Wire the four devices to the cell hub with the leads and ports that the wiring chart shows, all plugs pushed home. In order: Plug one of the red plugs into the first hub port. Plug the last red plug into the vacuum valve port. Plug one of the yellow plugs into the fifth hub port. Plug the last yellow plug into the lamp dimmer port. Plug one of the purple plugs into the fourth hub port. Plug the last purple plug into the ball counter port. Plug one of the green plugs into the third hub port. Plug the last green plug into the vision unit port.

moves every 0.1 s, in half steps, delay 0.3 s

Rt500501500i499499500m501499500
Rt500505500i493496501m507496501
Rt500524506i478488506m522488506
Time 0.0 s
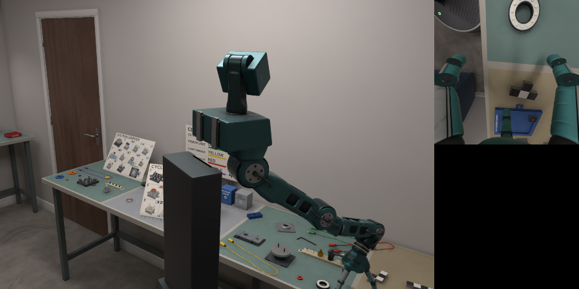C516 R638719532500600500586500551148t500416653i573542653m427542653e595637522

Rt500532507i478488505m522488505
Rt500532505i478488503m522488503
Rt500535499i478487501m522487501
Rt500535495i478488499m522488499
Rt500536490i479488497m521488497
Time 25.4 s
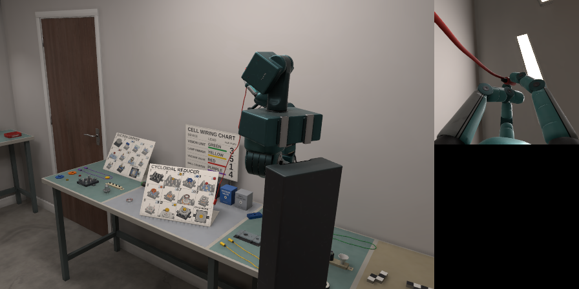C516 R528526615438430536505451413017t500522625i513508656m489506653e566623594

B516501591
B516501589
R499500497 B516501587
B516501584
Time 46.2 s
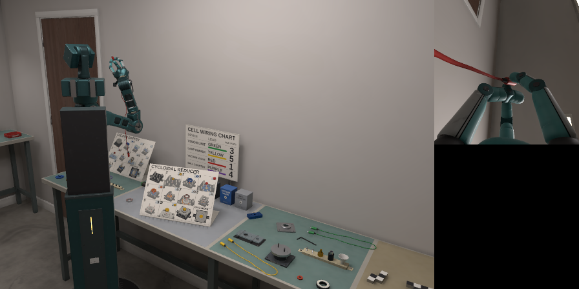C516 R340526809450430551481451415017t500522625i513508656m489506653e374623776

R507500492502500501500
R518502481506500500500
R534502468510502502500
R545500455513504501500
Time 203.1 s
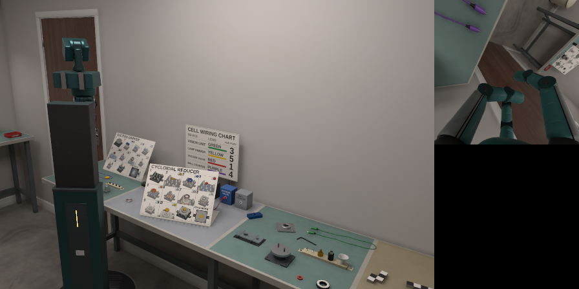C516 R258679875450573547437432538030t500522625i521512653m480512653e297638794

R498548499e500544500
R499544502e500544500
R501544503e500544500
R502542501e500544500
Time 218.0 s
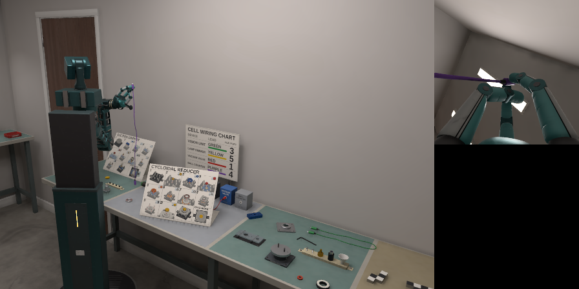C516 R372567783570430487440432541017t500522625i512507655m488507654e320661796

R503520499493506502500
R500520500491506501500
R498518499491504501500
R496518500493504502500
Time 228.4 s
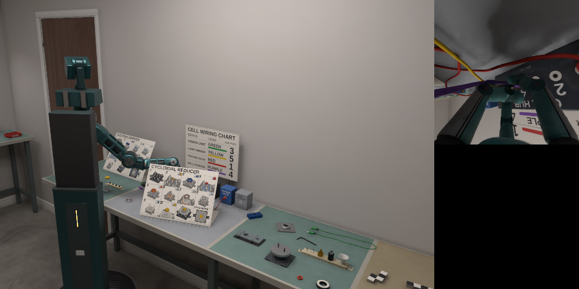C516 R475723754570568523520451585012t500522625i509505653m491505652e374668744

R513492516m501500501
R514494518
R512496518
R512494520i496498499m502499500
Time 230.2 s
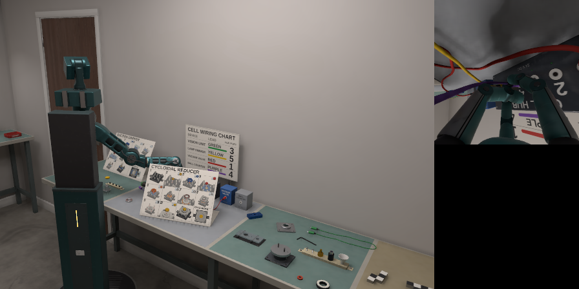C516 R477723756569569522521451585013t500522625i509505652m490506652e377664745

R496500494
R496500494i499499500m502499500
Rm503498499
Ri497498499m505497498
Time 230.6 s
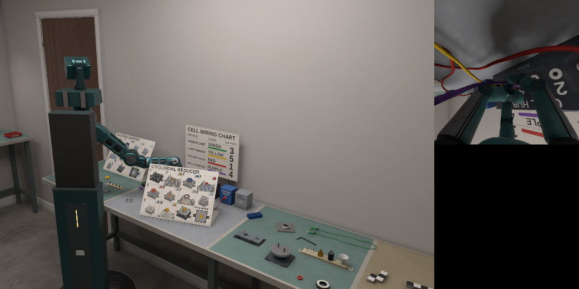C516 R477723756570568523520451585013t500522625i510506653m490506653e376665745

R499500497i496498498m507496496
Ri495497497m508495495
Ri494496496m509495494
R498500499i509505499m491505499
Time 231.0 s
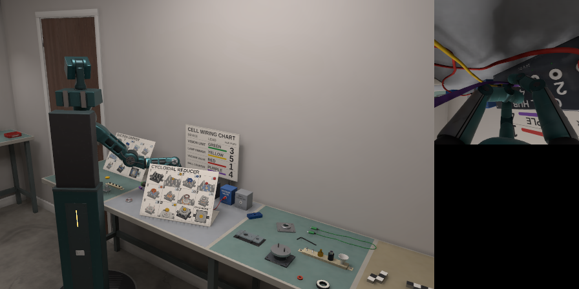C516 R476723755570568523520451585014t500522625i510506653m490506654e375666744

R498500499
Ri509505499m491505499
Ri508505501m491505501
Ri504502501m496502501
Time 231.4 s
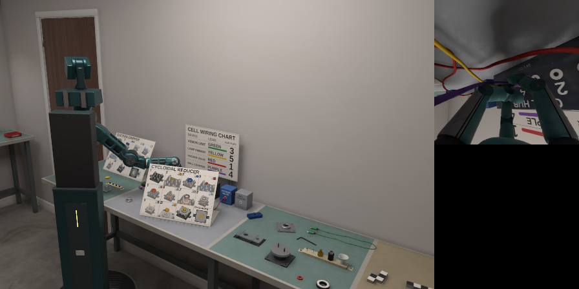C516 R476723755570568523520451585016t500522625i512507652m488507652e375666744

Ri501501501
hold
hold
hold
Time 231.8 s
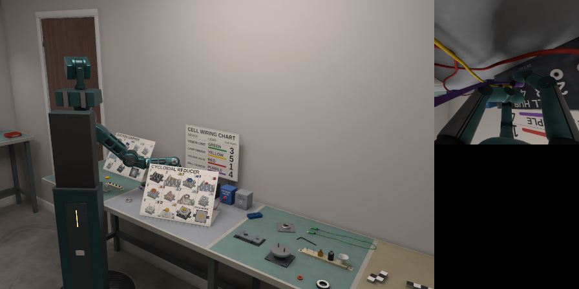C516 R476723755570568523520451585030t500522625i521512653m479512652e375666744

hold
R497496501
R494490500
R489480500
R487470501
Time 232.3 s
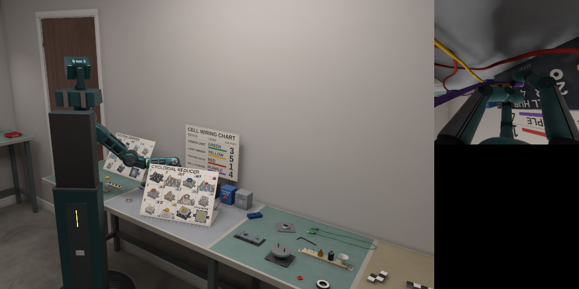C516 R476722755570568523520451585030t500522625i520512653m479512653e375666744

R490456505
R491446507
R489442511502498501500
R480446518504494501500
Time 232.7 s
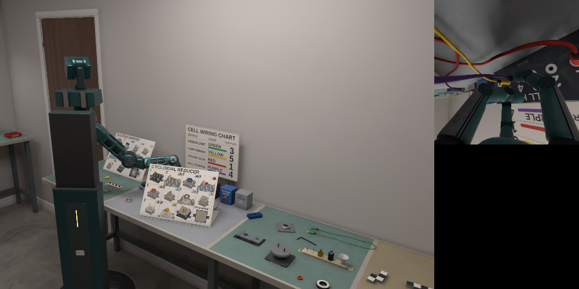C516 R474716756570568523520451585030t500522625i520512653m479512653e373669744

R459458527508488501500
R436472538512480502500
R413486543514472503500
R396492548516468502500
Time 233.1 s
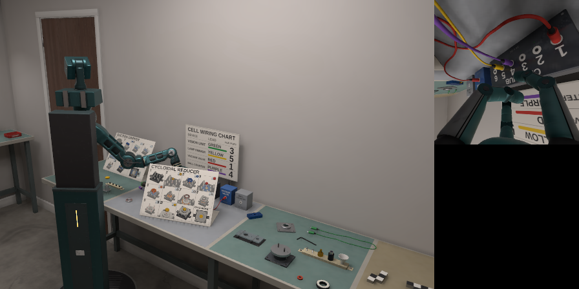C516 R471706758569568526518449584030t500522625i520512653m479512653e370671744

R387496549515464501500
R387496549512460502500
R387494549511458504500
R387492549511456504500
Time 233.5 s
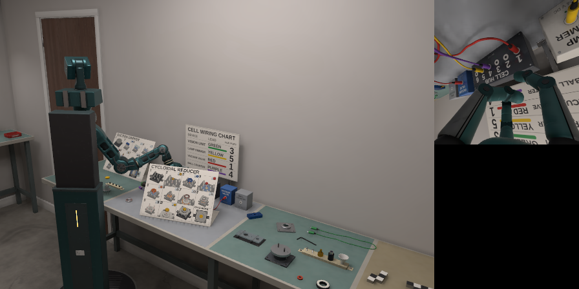C516 R451703768560565546502441581030t500522625i520512653m479512653e355680742

R385492548510454502500
R385492548508454501500
R387490549508454501500
R387488549508452501500
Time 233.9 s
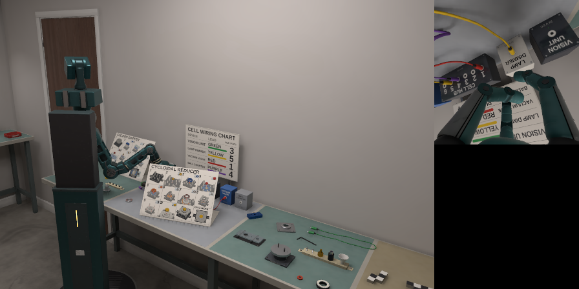C516 R427701779542562566480435573030t500522625i520512653m479512653e341686739

R388486547507450498500
R388484547507450498500
R388484545509450499500
R387484544509448499500
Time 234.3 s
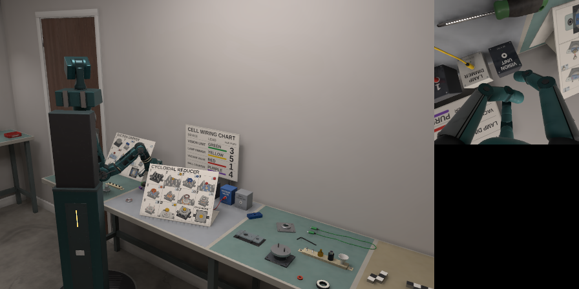C516 R402698790517558579458432560030t500522625i520512653m479512653e331689737

R387482542510448497500
R386480540510448497500
R385480537511448498500
R384478535511446498500
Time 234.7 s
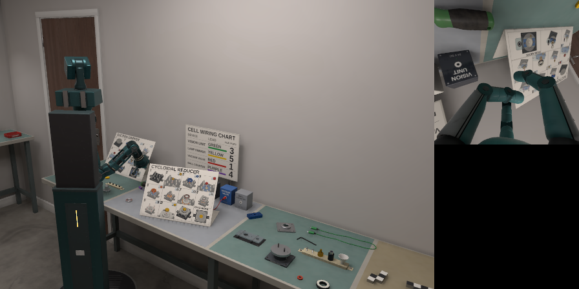C516 R377695800488554583438430537030t500522625i520512653m479512653e323690736

R385476531511446498500
R385476526511446498500
R383474521513444499500
R382472517513444499500
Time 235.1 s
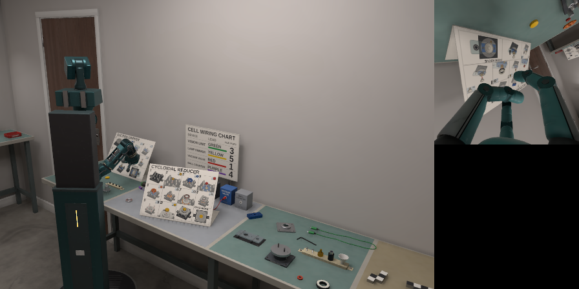C516 R352690807459549577428431506030t500522625i520512653m479512653e320690735

R382468512513444501500
R383468509515444501500
R383466502515444499500
R383464498517446500500
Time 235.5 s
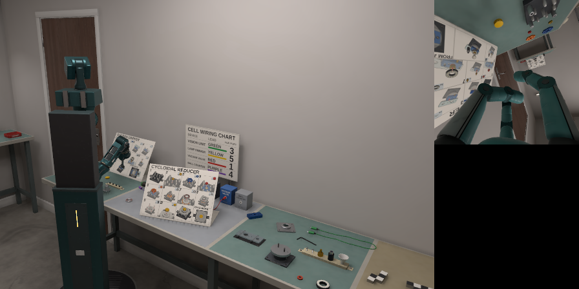C516 R323683811429544556433433467030t500522625i520512653m479512653e320690736

R383462491516446502500
R385460488516446502500
R385458481516446502500
R386456478516448502500
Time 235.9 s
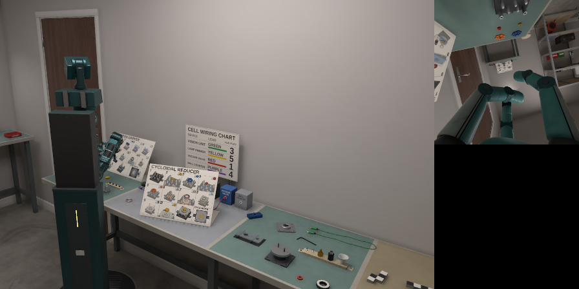C516 R301677810414540532449438440030t500522625i520512653m479512653e320689740

R388454474518450503500
R390452468518452503500
R390450464518454503500
R391448460519458505500
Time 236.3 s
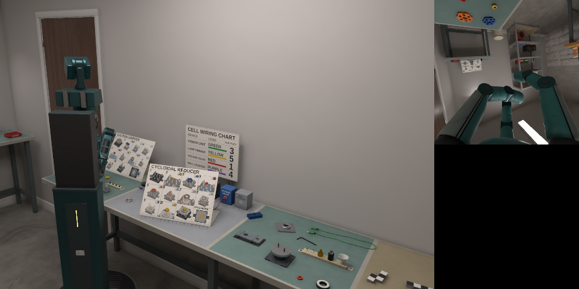C516 R277668804407538501477446419030t500522625i520512653m479512653e319688750

R394448457519462505500
R396444453519464505500
R399442450519468507500
R400440449521472508500
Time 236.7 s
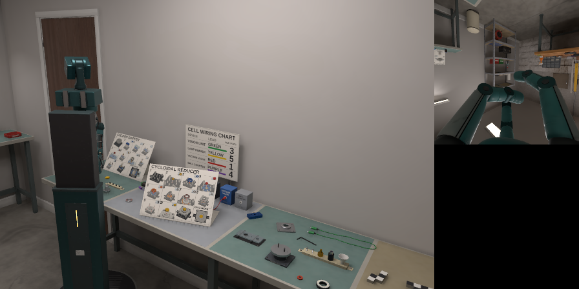C516 R254658796410538477506459409030t500522625i520512653m479512653e311685761

R403438445520476510500
R405436442518480509500
R407436441517484511500
R410434438517490513500
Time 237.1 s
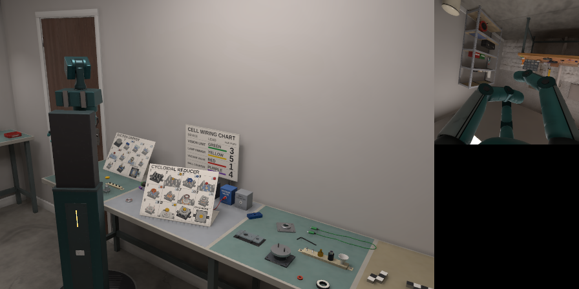C516 R233646784416539462529473408030t500522625i520512653m479512653e296679769

R414432435516496515500
R418432434514500514500
R429436438511502515500
R444446446508504514500
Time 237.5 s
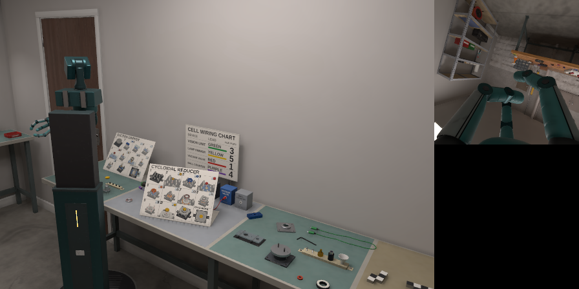C516 R213632772417538458540487409030t500522625i520512653m479512653e277671768

R461460461505506510500
R477474476
R491488490501502503500
R499496497
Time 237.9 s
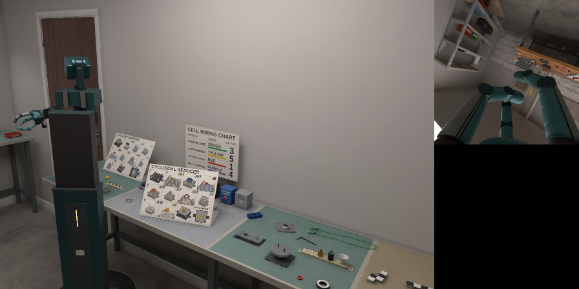C516 R199620759413533462539498408030t500522625i520512653m479512653e263665760

hold
hold
hold
B500500497
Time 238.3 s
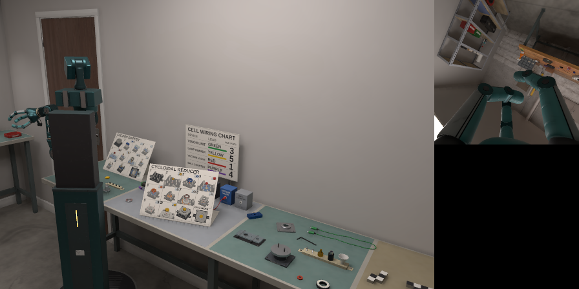C516 R197617757412532464538499407030t500522625i520512653m479512653e262664758

B499500493
B498500487
B497500482
B496500477
B496500472
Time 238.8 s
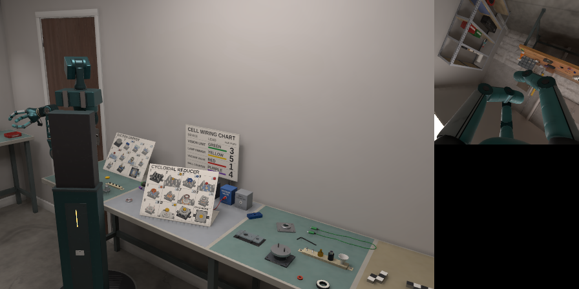C516 R198617759412532465537499407030t500522625i520512653m479512653e262664759

B495500467
R501500503 B494500462
B493500457
B493500452
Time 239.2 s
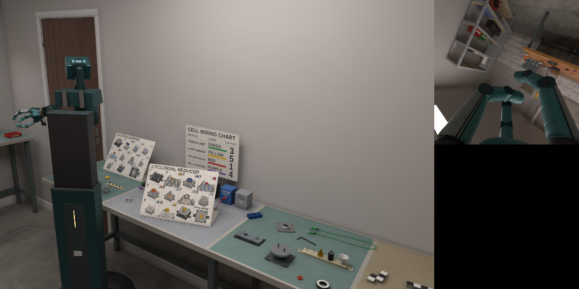C516 R201617765410532472530499405030t500522625i520512653m479512653e266664762

R501500498500502500500 B492500448
B492500444
R500500500 B491501440
B490501436
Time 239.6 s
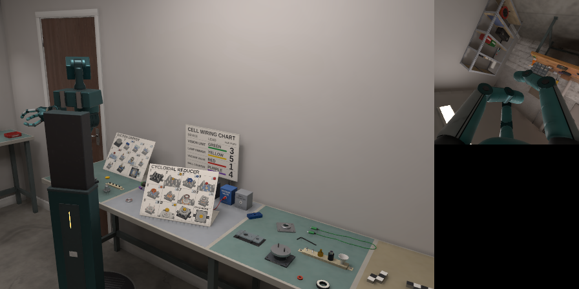C516 R209617778407532484517499401030t500522625i520512653m479512653e273664765

B489501433
B489501430
B489501427
B488501424
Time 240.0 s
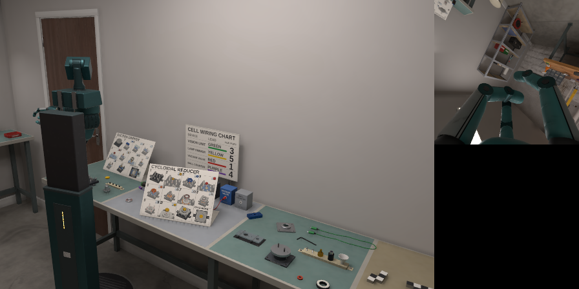C516 R222618792405532501498499400030t500522625i520512653m479512653e284664768

R502500501 B488501422
B487501419
B487501417
B487501415
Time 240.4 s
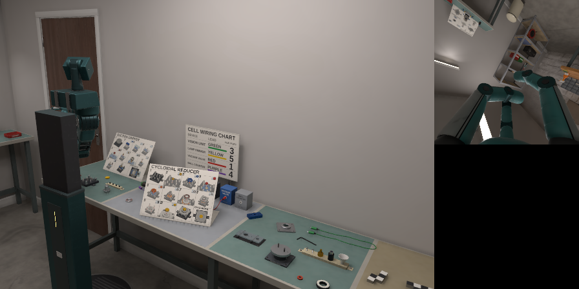C516 R241618806408532522477499403030t500522625i520512653m479512653e296664769

B487501413
B487501412
B486501412
B486501411
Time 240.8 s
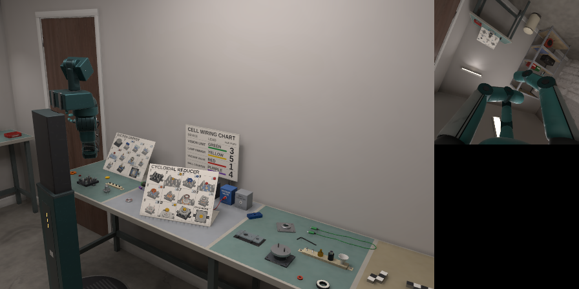C516 R266617816416532544454499411030t500522625i520512653m479512653e311664767

B486501410
B486501410
B486501412
B487501412
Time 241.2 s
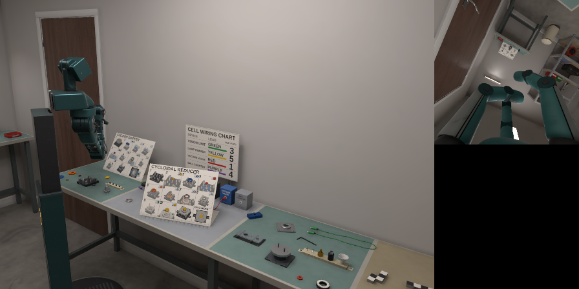C516 R294618820430532564432499426030t500522625i520512653m479512653e324664762

B487502413
B487502414
B487501417
B487501420
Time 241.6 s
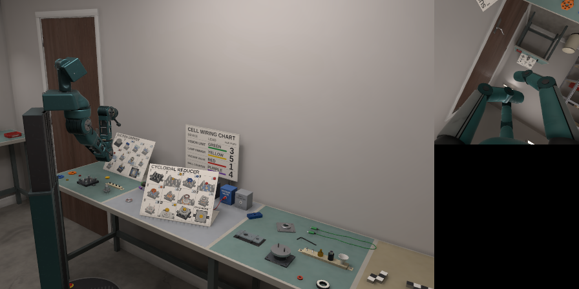C516 R322618817449532580416499447030t500522625i520512653m479512653e336664752

B488501421
B488501422
B489501426
B489501430
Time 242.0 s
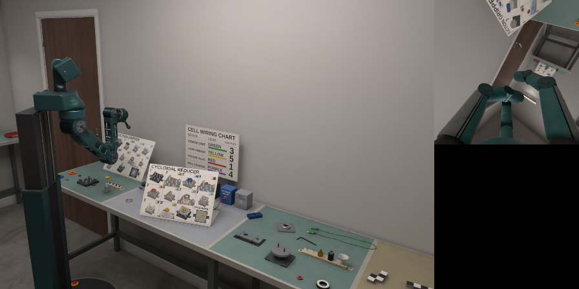C516 R347617807470532590405499469030t500522625i520512653m479512653e345664741

B490501433
B490501436
B491501439
B491501444
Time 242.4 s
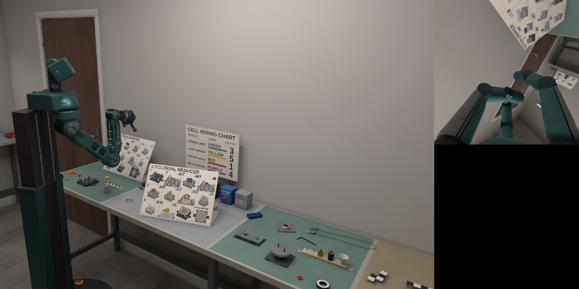C516 R366618794490532594401499490030t500522625i520512653m479512653e350664731

R499500502 B492501448
B493501453
B493501457
B494501462
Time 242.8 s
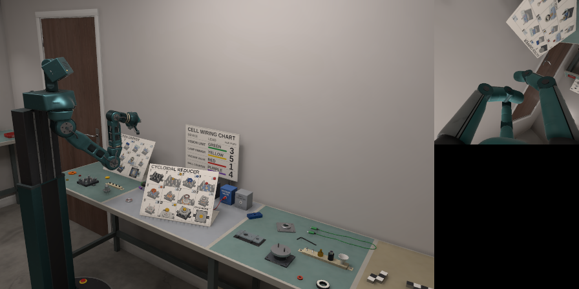C516 R379618780507532595400499507030t500522625i520512653m479512653e352664721

B495501466
B496501471
R500500500 B496501476
B497501482
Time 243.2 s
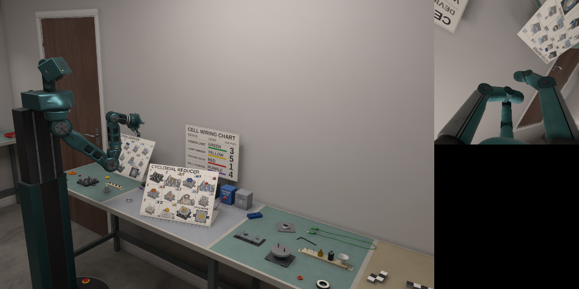C516 R387617770518532593402499520030t500522625i520512653m479512653e352664715

B498501487
R499500502 B499501492
B501501494
B507501487
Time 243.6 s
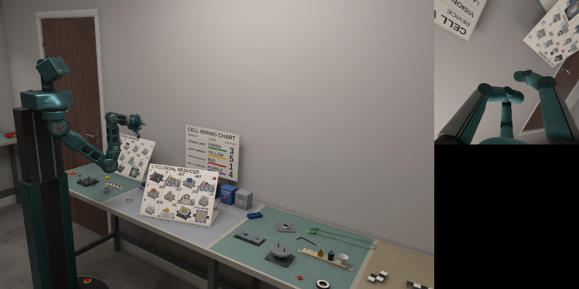C516 R390617764524532592403499526030t500522625i520512653m479512653e352664712

B515500470
R505500493 B524500450
B529499438
B530499436
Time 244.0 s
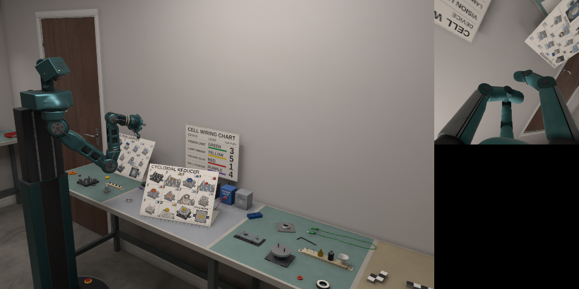C516 R394617759528532590405500530030t500522625i520512653m479512653e355664708

B525499443
B517499460
hold
R491498512
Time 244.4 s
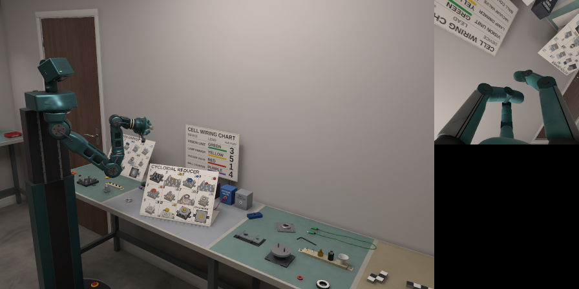C516 R412618735540532586409499542030t500522625i520512653m479512653e365664689

hold
hold
R503500497
hold
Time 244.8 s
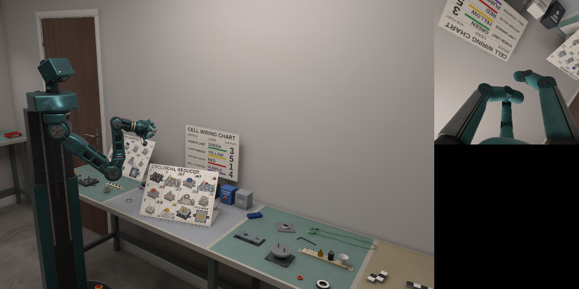C516 R415617727545532584412499547030t500522625i520512653m479512653e367664685

hold
hold
hold
hold
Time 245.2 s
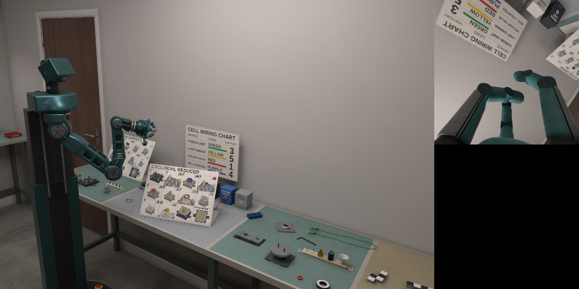C516 R416617727544532584412499547030t500522625i520512653m479512653e367664685

hold
R501506498e500506500
R500520500e500520500
R500534500e500534500
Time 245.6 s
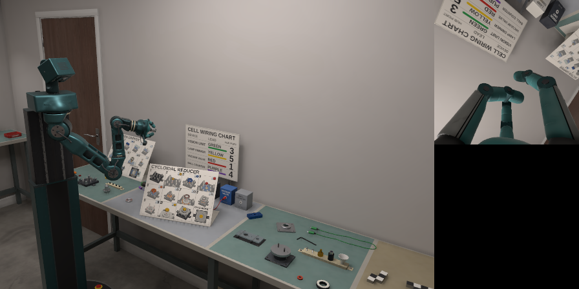C516 R415617728544532584412499547030t500522625i520512653m479512653e367664685

R500538500e502538501
R500528500e502528501
R500512500e502512501
hold
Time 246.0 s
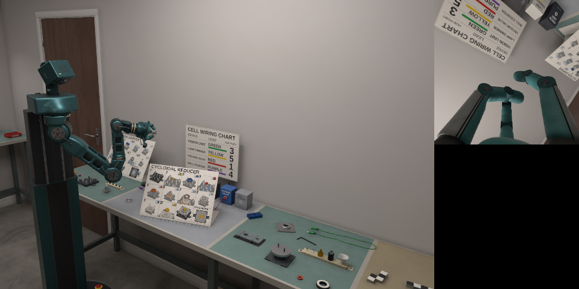C516 R415623727544532584412499547030t500522625i520512653m479512653e366670685

hold
hold
hold
R496508511500498504500
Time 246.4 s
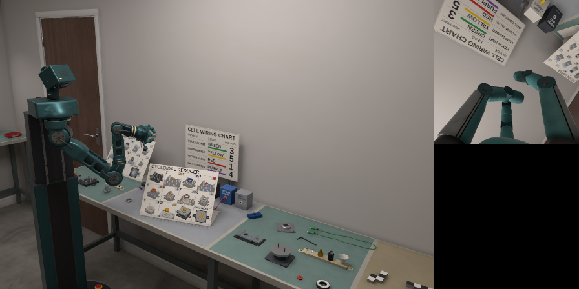C516 R415625727544532584412499547030t500522625i520512653m479512653e367672685

R491516524502496507500
R484528547503492514500
R476540568503490520500
R468552588501488526500
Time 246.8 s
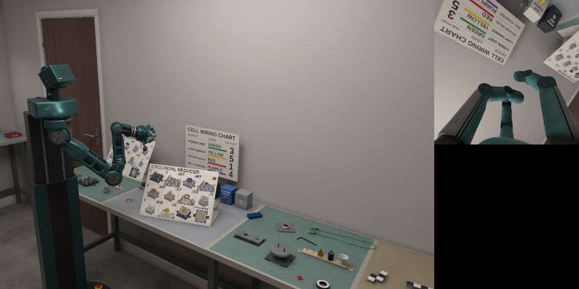C516 R415626729543533584411497546030t500522625i520512653m479512653e366672687

R463562597499488530500
R460568598496488533500
R461572594493488534500
R464580589490490532500
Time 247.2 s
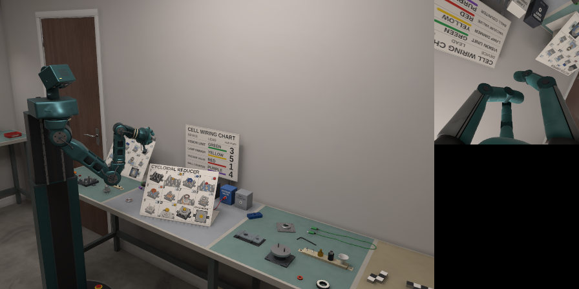C516 R409636745531537588410483539030t500522625i520512653m479512653e359675695

R466588581485490533500
R467594573481490533500
R470598566478490534500
R471606558476492536500
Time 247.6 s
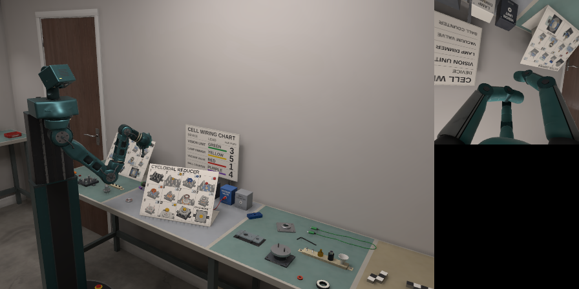C516 R400655766511549586414461533030t500522625i520512653m479512653e352677703

R473612548472492534500
R472616539469492535500
R473616530467496536500
R471616525467500536500
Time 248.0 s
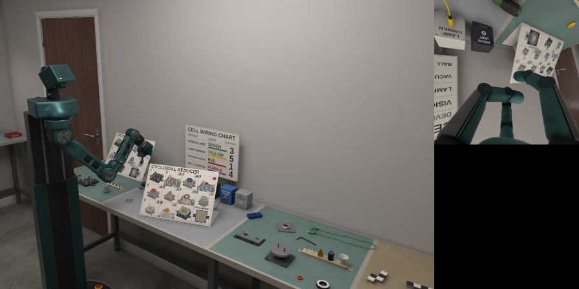C516 R394675778494562578423447536030t500522625i520512653m479512653e350676708

R468614517465504536500
R466600510465506529500
R470582506468506522500
R476558501478506513500
